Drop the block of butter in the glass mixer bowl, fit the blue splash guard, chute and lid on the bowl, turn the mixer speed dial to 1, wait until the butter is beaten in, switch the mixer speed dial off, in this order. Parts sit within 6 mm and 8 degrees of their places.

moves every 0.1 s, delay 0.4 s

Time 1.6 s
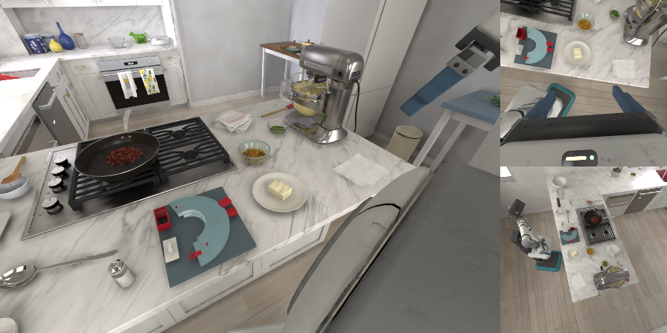C539 R565533332481589542575485565110e515523252 E493539

hold
R500498500
R500493500e500493500
R500487500e500486500
R500481500e500480500
R500476500e501479501
R500473500e502478502
R500476500e501479501
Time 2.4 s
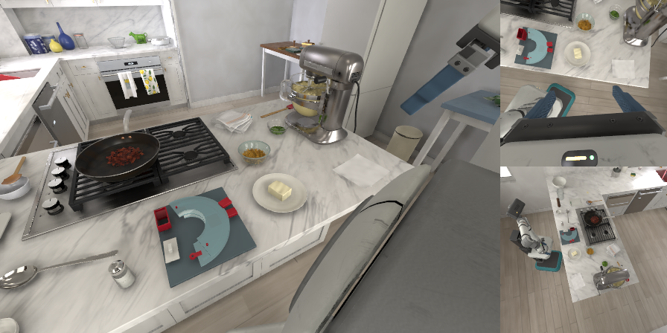C539 R565533332481589542575486565110e515523252 E493539

R500478500e500479500
R500479500e500479500
R500480500e500479500
R500480500e500479500
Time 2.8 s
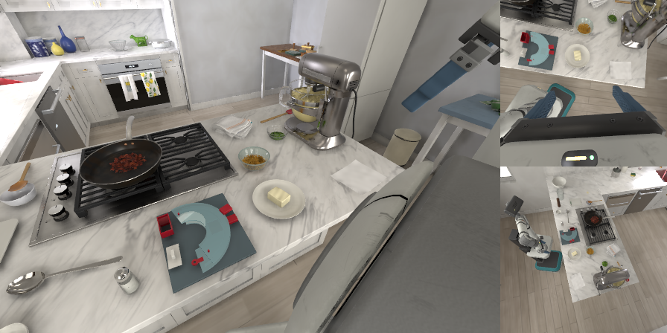C539 R565531332481589542575486565110e516523252 E493539

R500479500e500479500
R500479500e500479500
R500480500e500479500
R500480500e500479500
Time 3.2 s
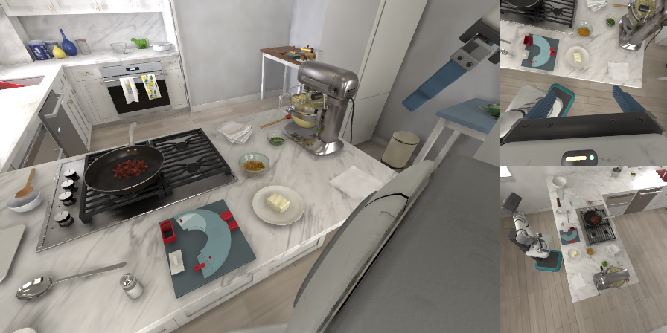C539 R565532332481589542575486565110e516523252 E493539

R500479500e500479500
R500479500e500479500
R500481500e499479499
R500485500e498480498
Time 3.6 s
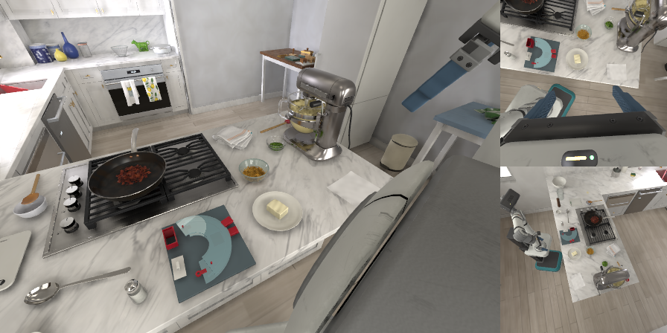C539 R565532332481589542575486565110e516523252 E493539

R500492500e498487499
hold
hold
hold
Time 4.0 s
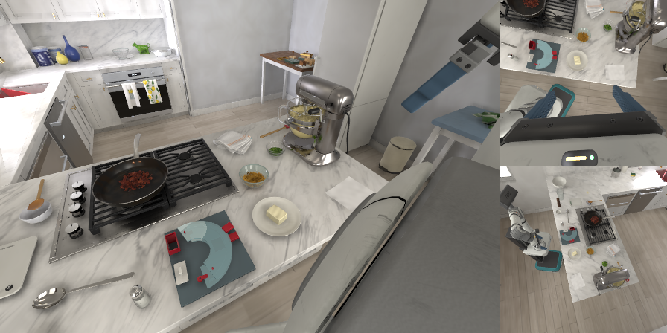C539 R565533332481589542575485565110e515523252 E493539

hold
R505508503498497498490
R510519507495493495500
R514528510493489492500
R515532511492487491500
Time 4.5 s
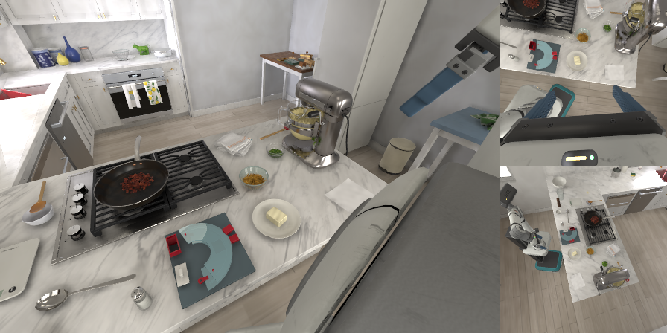C539 R565533332481589542575486565110e515523252 E493539

R513533511491486491500
R513532511491485491500
R512531510491485491500
R511530509492485491500
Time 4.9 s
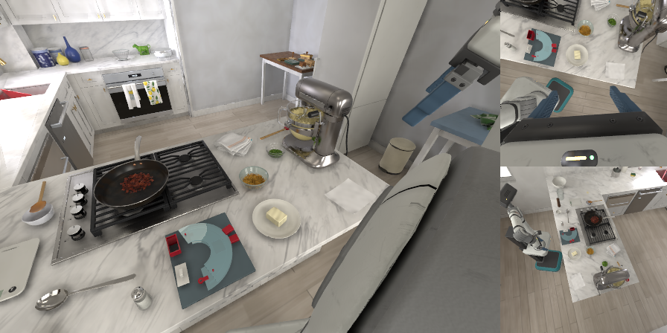C539 R570542335484593533566485574100e520522254 E493539

R509528508492485491500
R508527508492484492500
R508526509492484492500
R507525508492484492500
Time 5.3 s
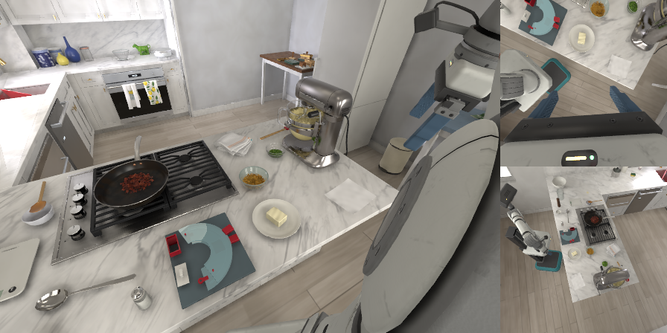C539 R575556339491598518547488588100e525521258 E493539

R506523507492484493500
R506523508492484493500
R506522508492484493500
R505521508493484493500
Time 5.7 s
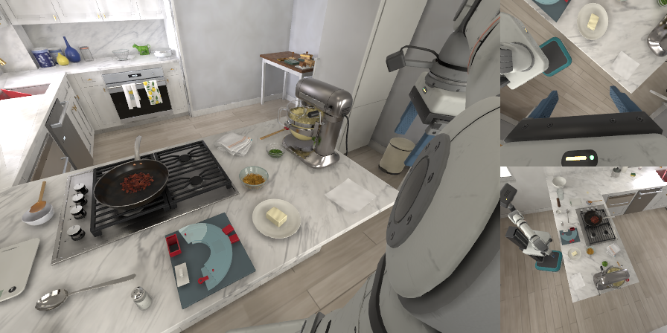C539 R579568343501600504521496598100e529521262 E493539

R503520508493484494500
R503519508492484494500
R503519508492483494500
R503518509493483494500
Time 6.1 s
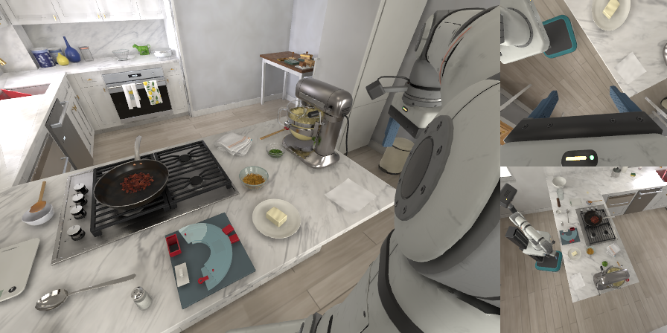C539 R581577346510599495501505600100e532521267 E493539

R502517508493483494500
R501517508492483495500
R501517509492483495500
R501516509492484495500
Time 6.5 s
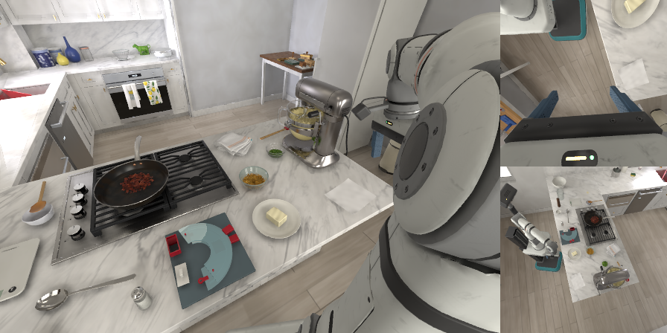C539 R582585349521597488478516596100e534521271 E493539

R500515509492483495500
R499515510493483495500
R499515510492483495500
R498514510492483495500
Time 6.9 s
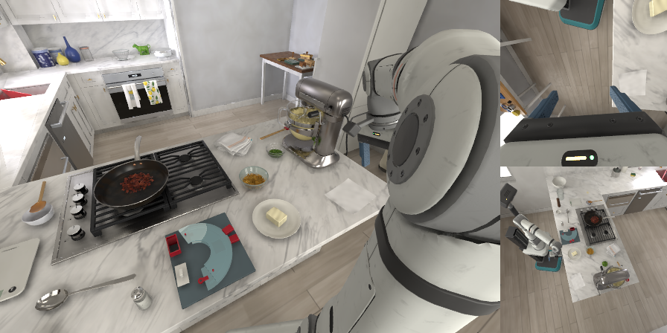C539 R583592353532593484457529586100e535521276 E493539

R497514510492483496500
R497513510492483496500
R497513510492483496500
R496513510492483496500
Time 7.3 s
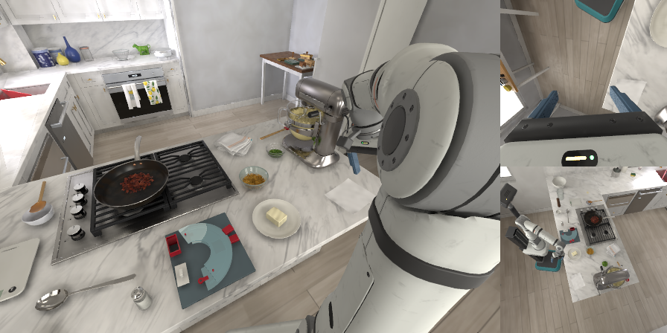C539 R582599358544588482439544566100e535522281 E493539

R495513511492483496500
R495512511492483496500
R494512511492484496500
R494511510493485496500
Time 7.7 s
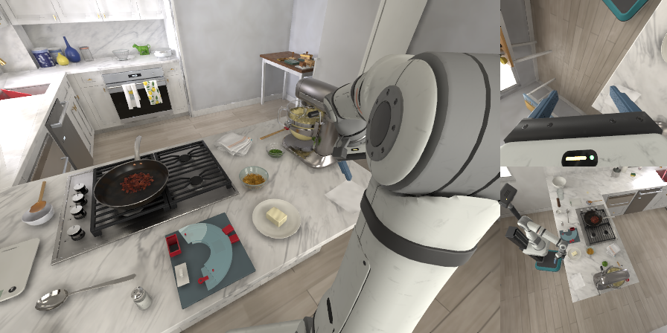C539 R581604361552584484429553547100e535523286 E493539

R495509508494488497500
R496507505496491498500
hold
hold
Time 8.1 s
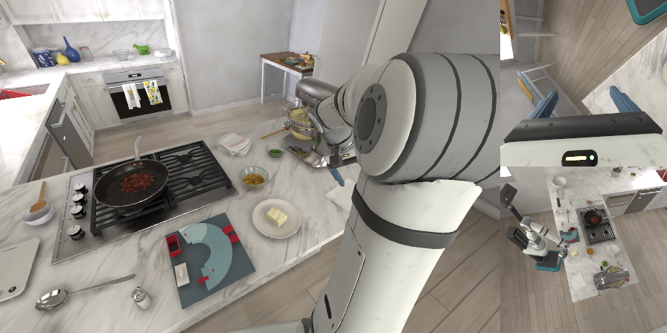C539 R579610366561578488424562520100e534524290 E493539

hold
hold
R498503503498496499500
R496506506495491498500
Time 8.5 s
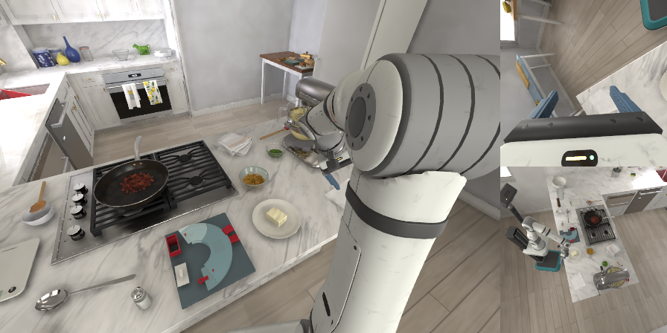C539 R578612368564577490424564512100e534524291 E493539

R493510509493487497500
R492511510492485497500
R491512510492484497500
R490512510492483496500
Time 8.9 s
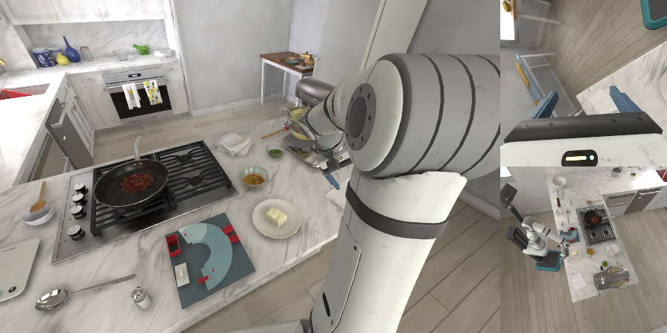C539 R577612369565576491425565508100e533524292 E493539

R489512510491483496500
R488513510491483496500
R488513510491484496500
R487512510491484496500
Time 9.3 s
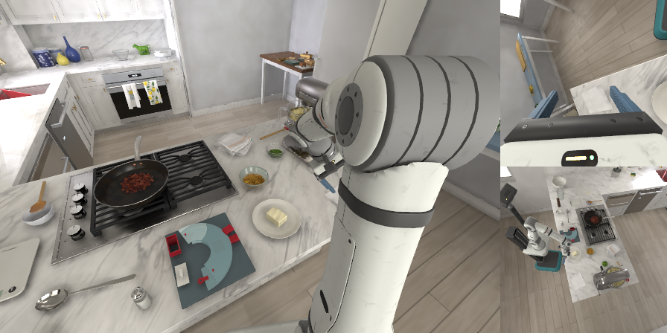C539 R573618373570571499430569481100e532525296 E493539

R487512509491484497500
R486513509492483497500
R486513508492483496500
R485513508491483496500
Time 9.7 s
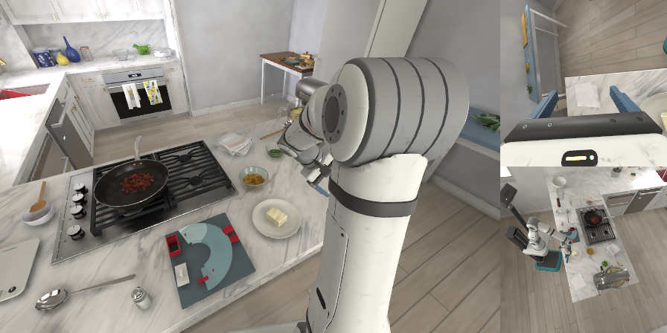C539 R569622377573568505440568459100e530527300 E493539

R484513508491484496500
R484514507491484496500
R484514506491484496500
R483514506491484496500
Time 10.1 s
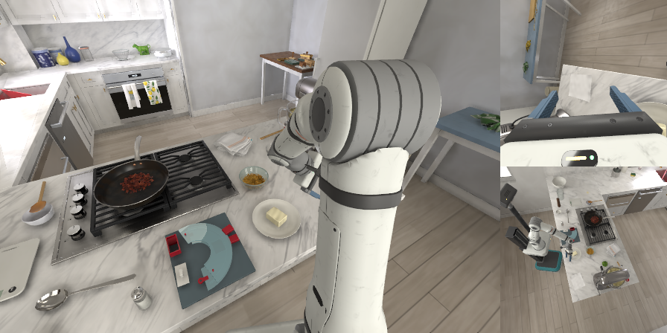C539 R562628381575565516458564435100e527528303 E493539

R482513506491484496500
R482514505491483496500
R482514504491483496500
R481514503491484496500
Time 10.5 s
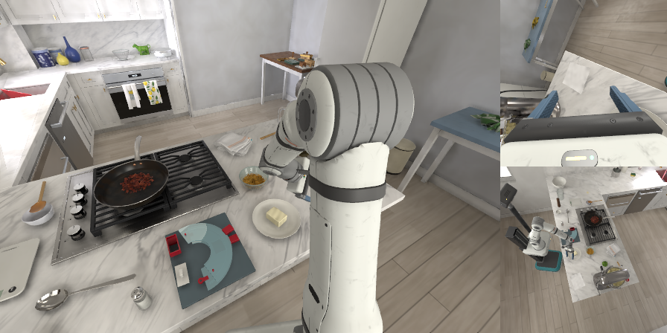C539 R556633384574563524476557422100e524529307 E493539

R481514502491484496500
R481515502491484496500
R481515501491484495500
R480515501491484495500
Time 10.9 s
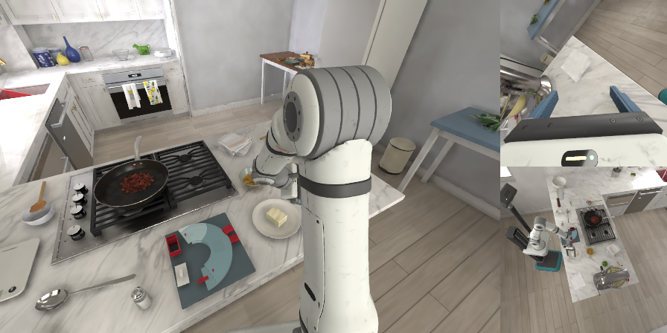C539 R548640386571562534502546411100e521531309 E493539

R480515500491483496500
R480515499491483496500
R481515497491484495500
R480516497491484495500
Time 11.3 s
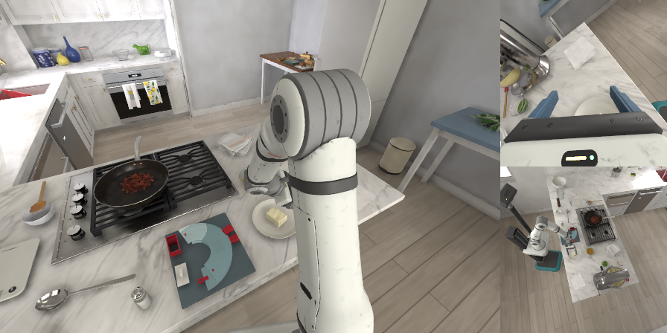C539 R540646386566562542526533409100e517533312 E493539

R480516497492484496500
R480516495492484496500
R481515494491484495500
R482514494492485495500
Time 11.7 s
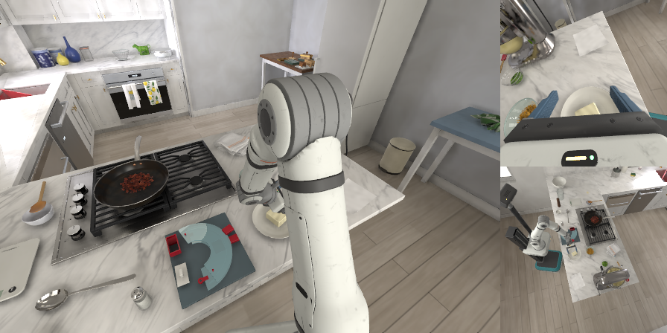C539 R532652386561563548546520414100e513535314 E493539

R486511495494488497500
R490508496495492498500
R495504498497496499500
hold
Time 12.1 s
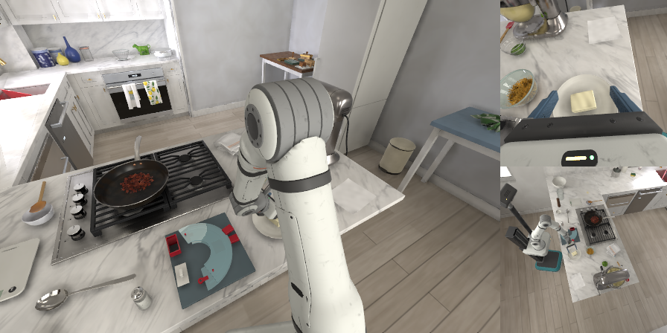C539 R524658384554566553566506425100e509537316 E493539

hold
hold
hold
R503510504500501500497
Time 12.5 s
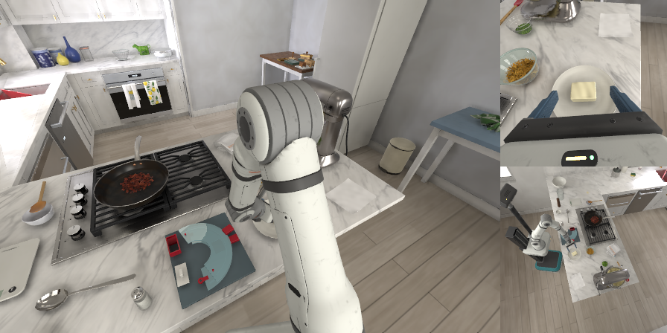C539 R521661383550567554574500432100e508537316 E493539

R507520508500503500497
R510528512500504500500
R511530513500504500496
R510529511500503500500
R508526509500502500500
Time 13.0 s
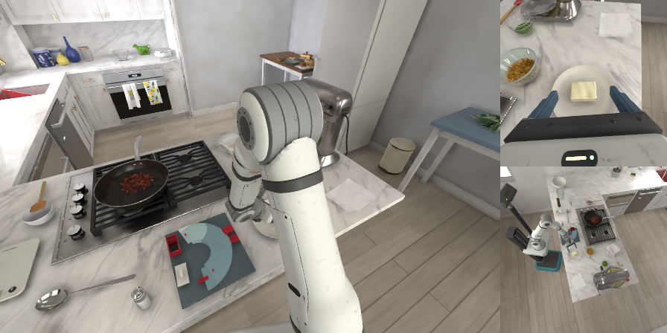C539 R522665384551567553572500431097e507540320 E493539

R506520506
R505515504500501500500
R503508502
hold
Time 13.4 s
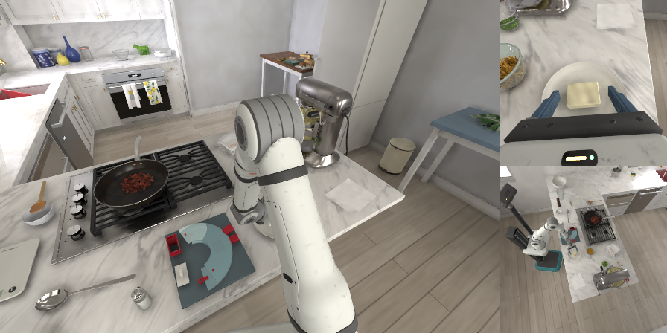C539 R526677389554567551569500427093e505550332 E493539

hold
R500499500500500500497
R500500500
hold
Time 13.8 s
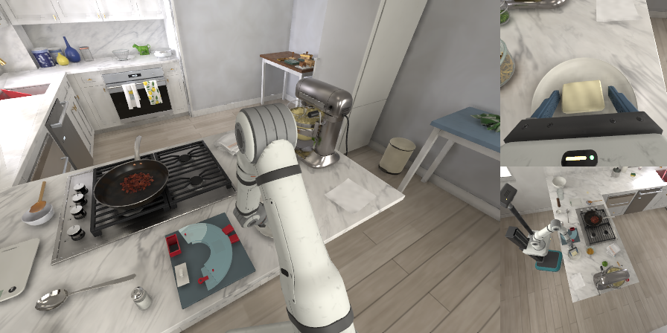C539 R527682390555567550568500427093e505553335 E493539

R500500499501500500497
R500500500501500500497
R500500500500500500497
R500499500499500500497
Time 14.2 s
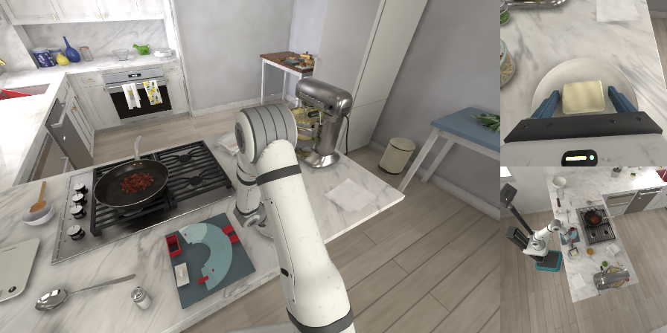C539 R527682390555567550568500427090e505553335 E493539

R500499500500500500497
R500500500500500500497
R500500500500500500497
R500500500500500500497
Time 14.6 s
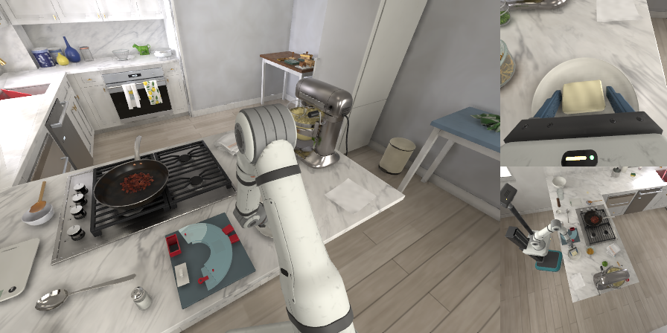C539 R527682390555567551568500427084e505553335 E493539

R500500499500500500497
R500500499500500500497
R500499500500500500497
R500499500500500500497
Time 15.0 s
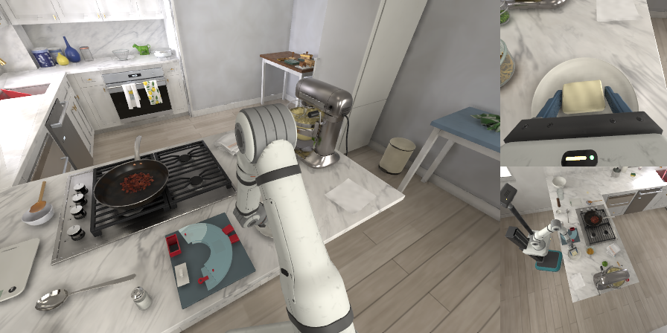C539 R527681390555567550568500427078e505553335 E493539

R500500500500500500497
R500500500500500500497
R500500500500500500497
R500500500500500500497
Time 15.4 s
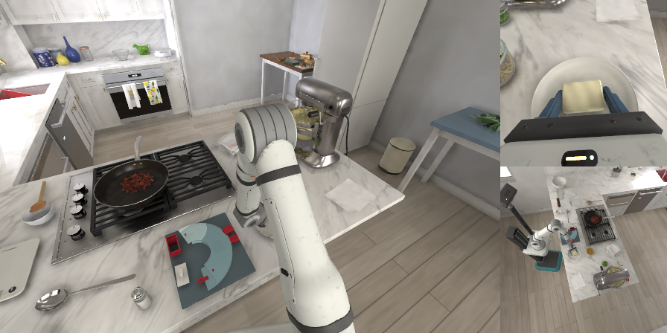C539 R527681390555567550568500427072e505553335 E493539

hold
R500500500500500500497
R500500500500500500497
R500500500500500500497
R500500500500500500497
